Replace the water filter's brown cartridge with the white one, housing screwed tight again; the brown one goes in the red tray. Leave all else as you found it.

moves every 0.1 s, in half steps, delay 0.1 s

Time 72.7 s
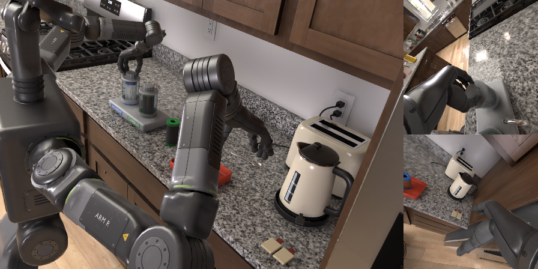C530 R529604418500600500586500551096t515488623i521606624m504606625r487607622l472604602e500604345 L442648625500600500584500446032t515476624i522430625m503430625r487435622l472434609e396595577

L499502498500614500500
L500502500498614501500e391550500
L500502500498614499500
L499502498499614498500
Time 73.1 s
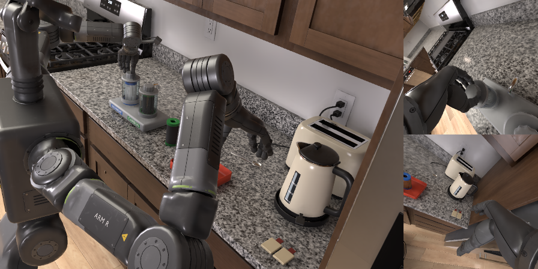C530 R529604417500600500586500551096t515488623i521606624m504606625r487607622l472604602e500604344 L443648624499600500516500401032t516476624i522430625m503430625r487435622l472434609e373600577

L498500499500612500500
L498500501500606500500
L498502501500598500500
L498502501499596498500
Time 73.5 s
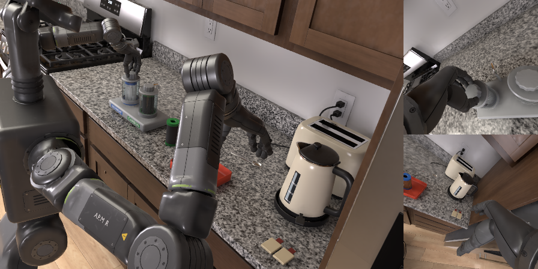C530 R529604418500600500586500551096t515488623i521606624m504606625r487607622l472604602e500605345 L442648624499600501441500419032t516476624i522430625m503430625r487435622l472434609e357611575

L498500501498594499500
L499500502498592501500
L499502502498592501500
L499500502498594501500
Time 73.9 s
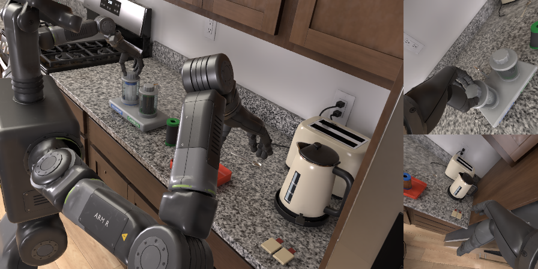C530 R529604418500600500586500551096t515488623i521606624m504606625r487607622l472604602e500605345 L442649624500600501403500475031t517476624i522430625m503430625r487435622l472434609e356612574

L501500502500580500500
L501500502500558500500
L500500500498532501500
L500500500498514501500
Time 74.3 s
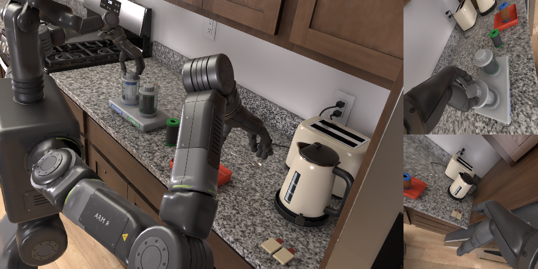C530 R529604418500600500586500551096t515488623i521606624m504606625r487607622l472604602e500605345 L442649624500600501403500525031t517476624i522430626m503430625r487435622l472434609e366609577

hold
hold
L500500500498498501500t500466488i498522493m501513495
Lt500484496i499510498m501506498
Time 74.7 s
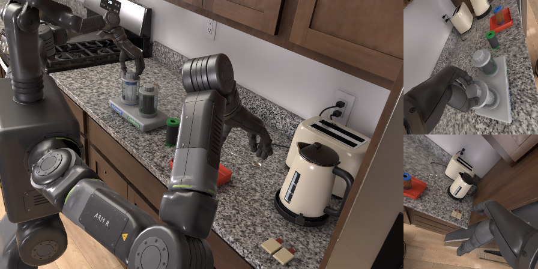C530 R529604418500600500586500551096t515488623i521606624m504606625r487607622l472604602e500605345 L442649624500600501404500528031t517476624i522430625m503430625r487435622l472434609e368609578

L502498499t501500500i501500500m500499500
Lt501501500i501499500r500499500l500499500
Lt500501500i500498500m500498500r500498500l500498500
L500498500500496500500t500501500i500498500m500498500r500497500l500497500
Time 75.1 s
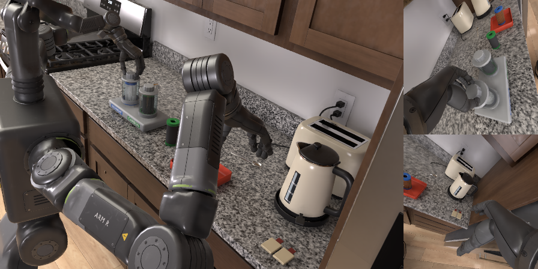C530 R529604418500600500586500551096t515488623i521606624m504606625r487607622l472604602e500605345 L442649624500600500404500528036t518479624i522428626m503428625r487435622l472434609e368609578

L502498499500484500500t500503500i500497500m500496500r500495500l500495500
L501498498502466499500t499510500i499492500m500491500r500489500l500487500
L501498498502440499500t498508500r500488500
L501496498500418500500t498505500i499496500m501496500r500490500l500491500
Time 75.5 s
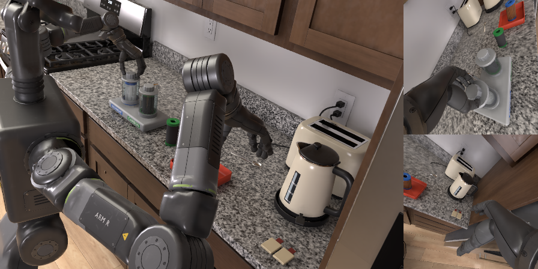C530 R529604418500600500586500551096t515488623i521606624m504606625r487607622l472604602e500605345 L442649624500600501401500510048t517485625i522422626m503422625r487426622l472424610e365610577

L501496498500408500500t499500500
L504496499500408500500t499499500
L504498499500406500500
L504498501500406500500
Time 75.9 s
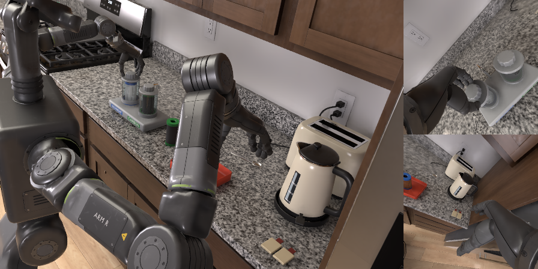C530 R528604418500600500586500551096t515488623i521606624m504606625r487607622l472604602e500605345 L442649624499600500415500448052t515487625i521420626m504420625r487419622l472418610e355613574

L504498501500404500500e520480504
L504498501500398500500
L503498503500390500500
L503500503500384500500
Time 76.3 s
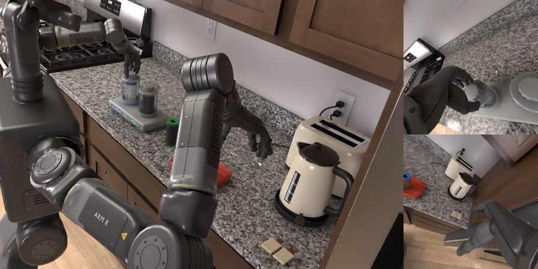C530 R529604418500600500586500551096t515488623i521606624m504606625r487607622l472604602e500604344 L442648624500600500471500404052t515486625i521420626m504420625r487419622l472418610e359610575

L503500503501384502500e594456515
L501500502501386502500
L501498502501386502500
L500498500499384502500e613480499
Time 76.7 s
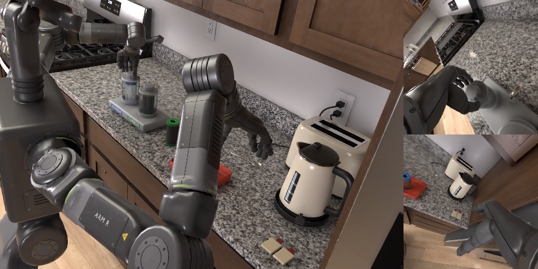C530 R529604418500600500586500551096t515488623i521606624m504606625r487607622l472604602e500604344 L442648625500600500551500414052t515486625i521420626m504420625r487419622l472418610e377602578

L498500501498386501500
L498498501500406500500e589492492
L500500500500436500500e563484487
L498496499500466500500
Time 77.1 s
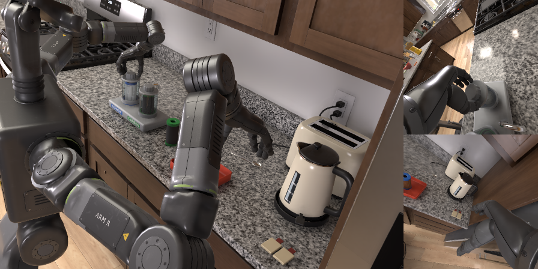C530 R529604418500600500586500551096t515488623i521606624m504606625r487607622l472604602e500604345 L443649625500600500596500471052t515486625i521420626m504420625r487419622l472418610e398600578

L498496499500488500500
hold
hold
hold
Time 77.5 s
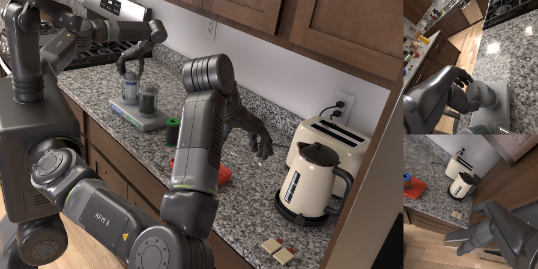C530 R529604418500600500586500551096t515488623i521606624m504606625r487607622l472604602e500604345 L442648625500600500598500480052t515486625i521420626m504420625r487419622l472418610e403598576

hold
L498500499
hold
L496500499
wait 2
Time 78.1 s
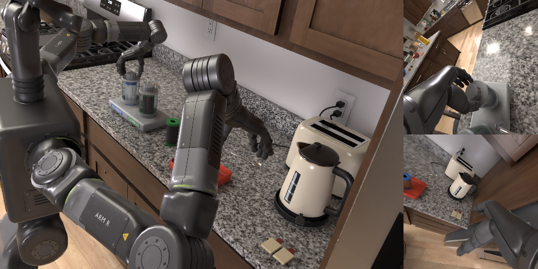C530 R529604418500600500586500551096t515488623i521606624m504606625r487607622l472604602e500604345 L442649625500600500598500480052t515486625i521420626m504420625r487419622l472418610e402598577

L500498500
Lt500496500i500504500m500504500r500504500l500502500
L500500500t500490500i500510500m500509500r500510500l500508500
L499502498t500488500i500512500m500512500r500512500l500510500
Lt500489500i500513500m500512500r500513499l500510500
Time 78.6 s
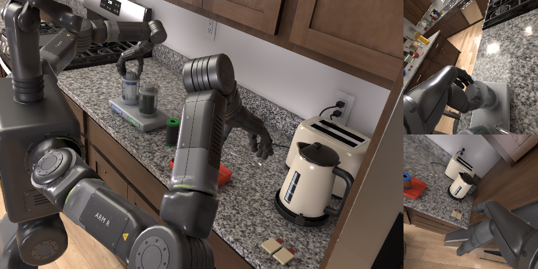C530 R529604418500600500586500551096t515488623i521606624m504606625r487607622l472604602e500604345 L442649625500600500598500480040t515481625i521426626m504426625r487426622l472423610e402598577

Lt500497500i500506500m500503500r500507500l500507500
Lt501482495i499510497m500503498r500503500
L502500499500506500500t503466488i499517494m500507496
L502500499500520500500t504458482i499522492m500510496
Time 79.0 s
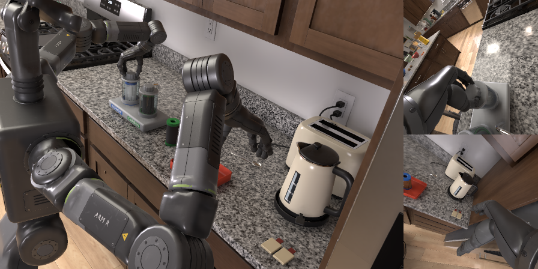C530 R529604418500600500586500551096t515488623i521606624m504606625r487607622l472604602e500604345 L442649625500600500598500480034t515478625i521430626m504429626r487435622l472432610e402598577

L498498499500542500500t504461484m500512496e461488503
L498498499500574500500i499526491m501515496r500502500l501503500
L498498499500600500500t502470489i499522494m501512497
L498500499499612498500t502467488i499523493m501513497e392508503
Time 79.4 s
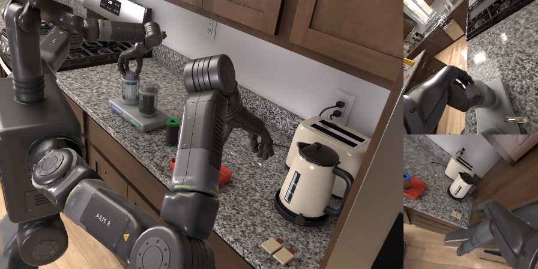C530 R529604418500600500586501551096t515488623i521606624m504606625r487607622l472604602e500604345 L443649625499600500582501443032t516475624i521429626m503428625r487435622l472433610e394597577

L498500499498614499500t502463485i499525492m501513496
L498500499498616501500t503460483i498526491m501514495
L498500499500616500500t502460483
L498500499499614498500
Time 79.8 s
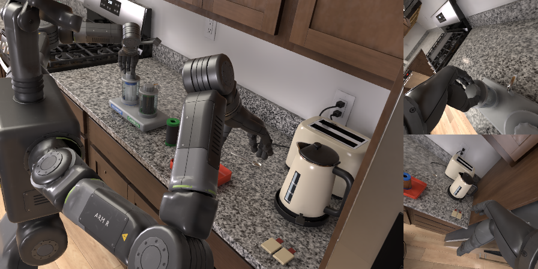C530 R529604417500600500586500551096t515488623i521606624m504606625r487607622l472604602e500604344 L443649624499600500512500401032t517476624i521429626m504429626r487437622l473435610e372601578

L496500499499612498500
L496500499499606498500
L496500501499598498500
L496500501500594500500
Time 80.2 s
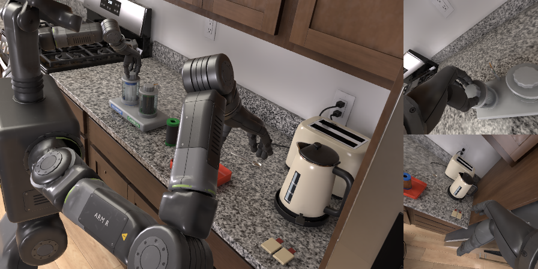C530 R529604418500600500586500551096t515488623i521606624m504606625r487607622l472604602e500604344 L442649623499600500438500422032t517476624i520429626m503429625r487437622l473435610e356611574

L497500503500592500500
L497500503499592498500
L497500503498594499500
L497500505498594501500t500461483
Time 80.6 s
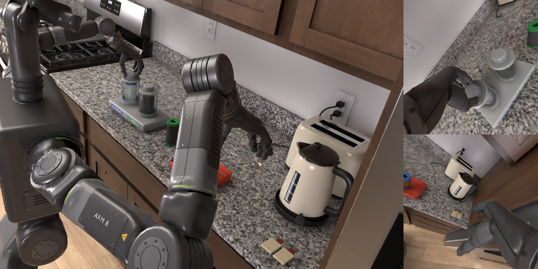C530 R529604417500600500586500551096t515488623i521606624m504606625r487607622l472604602e500604344 L442650623500600501402500478032t517476624i520429626m503429625r487437622l473435610e356612574

L499500504500576500500
L499500504499552498500
L499498504499528498500
hold
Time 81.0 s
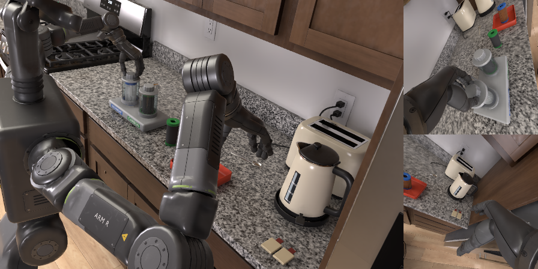C530 R529604417500600500586500551096t515488623i521606624m504606625r487607622l472604602e500604344 L441650623501600501403500526032t516476624i520429626m503429625r487437622l473435610e366609577

hold
L501498502t499468488i500522493m501511496
Lt499487497i500508498m501504499
L501496502t500501500i500499500m500499500
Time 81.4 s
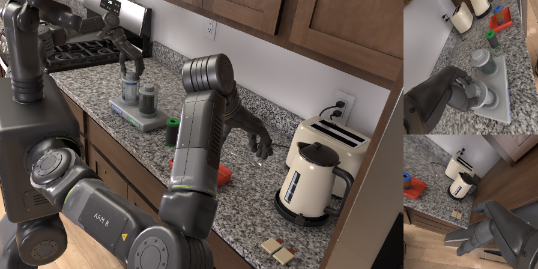C530 R529604417500600500586500551096t515488623i521606624m504606625r487607622l472604602e500604344 L441650623501600501404500528032t516476624i521429626m503428625r487437622l473435610e367609578

Li499499500r500498500l500498500
Lt500502500i499499500m500499500r500497500l500497500
L500496500501496502500t500502500i499499500m500498500r500496500l500496500
L502496499501484502500t500505500i500496500m500495500r500494500l500494500
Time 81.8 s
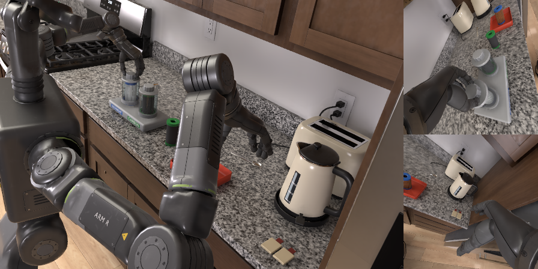C530 R529604418500600500586500551096t515488623i521606624m504606625r487607622l472604602e500604344 L441649624501600501404500528037t517478624i520426626m503426626r487434622l473433610e367609578

L502498499500466500500t499510499i501491499m500491499r500489500l500486500
L501498498498440501500t499508499i501492499m500494499r500488500
L499498498500416500500t499504500i501498500m501498500r500491500l500491499
L501498498502408499500m501501500
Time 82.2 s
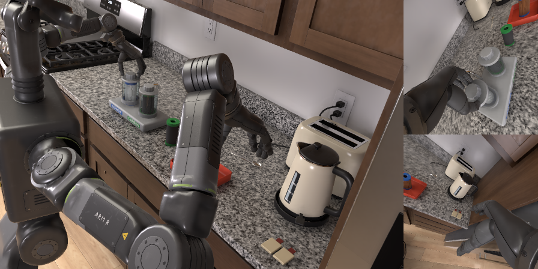C530 R529604418500600499586500551096t515488623i521606624m504606625r487607622l472604602e500604345 L441649624499600500400499495054t516487624i521418625m503418625r487422622l473419610e361611576

L503498497499408498500i500502500
L504498499499408498500m500501500
L504498501500406500500
L504498501500404500500e523484506
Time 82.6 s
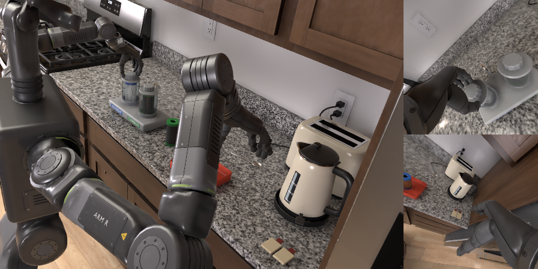C530 R528604418500600500586500551096t515488623i521606624m504606625r487607622l472604602e500604345 L442649624500600500425500434052t515487624i521420625m504420625r487420622l473417609e354614574

L504498501500398500500
L503498503500390500500
L503500503501384502500e583452519
L501498504501384502500
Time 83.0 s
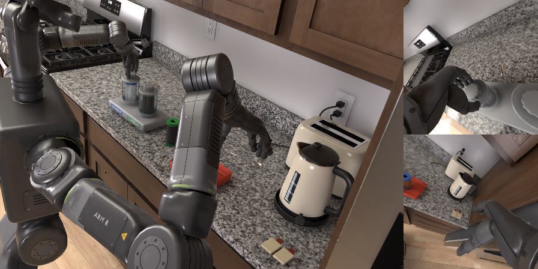C530 R529604418500600500586500551096t515488623i521606624m504606625r487607622l472604602e500604344 L442649624500600500490500400052t515487624i521420625m504420625r487420622l473417609e361609576

L501496502501384502500
L500500500499384502500
L500500500498384501500e613478501
L498500501498384501500
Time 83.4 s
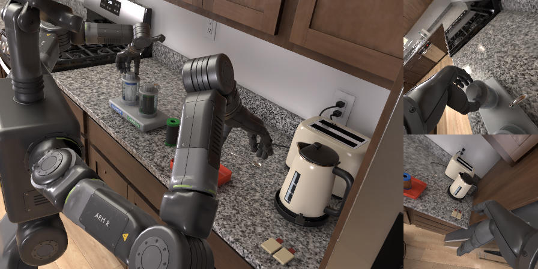C530 R529604418500600500586500551096t515488623i521606624m504606625r487607622l472604602e500605345 L442649624500600500568500426052t515487624i521420625m504420625r487420622l473417609e382602579

L498498501501406502500e589488490
L499500498501436502500e564488489
L498496499500466500500
L498496499
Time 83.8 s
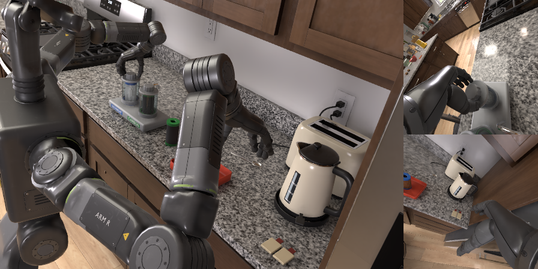C530 R529604418500600499586500551096t515488623i521606624m504606625r487607622l472604602e500604344 L442649625499600500598501478052t515487624i521420625m504420625r487420622l473417609e400599577

hold
L498498501500500500500
hold
Lt500499500i500501500m500501500r501502500l500502500
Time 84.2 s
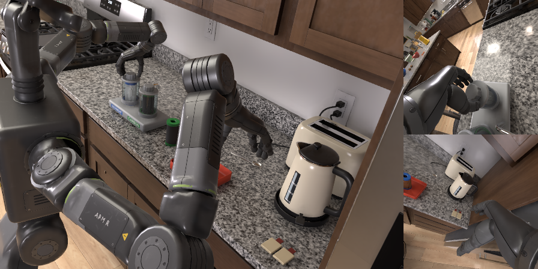C530 R529604418500600500586500551096t515488623i521606624m504606625r487607622l472604602e500604344 L442649625500600500598500480052t515487624i521420625m504420625r487420622l473417609e402599577

L499500498t500493500i500507500m500507500r501507500l500508500
L499502498500502500500t500488500i500512500m500512500r500512500l500513500
Lt500488500i500512500m500512500r500512500l500513500
Lt500489500i500512500m500512500r500513500l500512500
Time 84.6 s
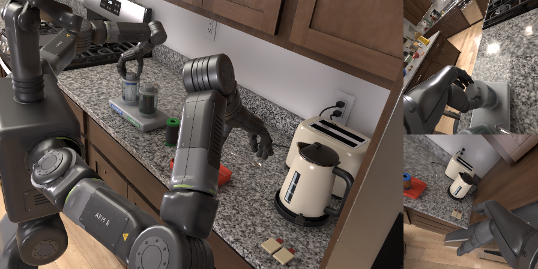C530 R529604418500600500586500551096t515488623i521606624m504606625r487607622l472604602e500604344 L442650625500600500598500480036t515479625i521428626m504428626r487429622l473427609e402599577

Lt500491498i500505499m500502499r500503500l500502500
Lt502475492i500512496m500505497
L502500499500512500500t504460484i499519493m500509495
L500500500500528500500t504460483i499521493m501511496e475490501
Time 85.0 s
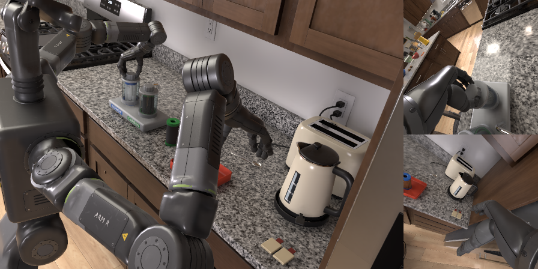C530 R529604418500600500586500551096t515488623i521606624m504606625r487607622l472604602e500604344 L442650625500600500598500479033t516477624i521429626m504429625r487434622l473432609e402599577

L498498499499558498500t504460483i499525492m501515495r500502500l500502500
L498500499499590498500i499526492l500503500
L498500499500608500500e401502505
L498500499500614500500t503461483
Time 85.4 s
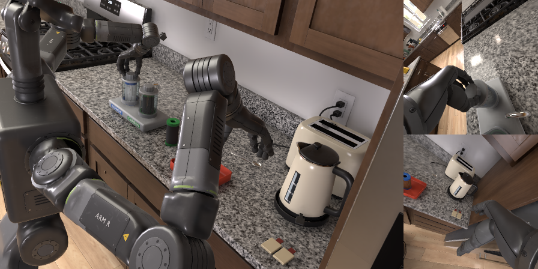C530 R529604417500600500586500551096t515488623i521606624m504606625r487607622l472604602e500604344 L442650624500600500575500434032t516476624i521429626m504429625r487436622l472434609e391597578

L498500499499614498500
L499500498499614498500
L498500499500616500500
L498500499500614500500
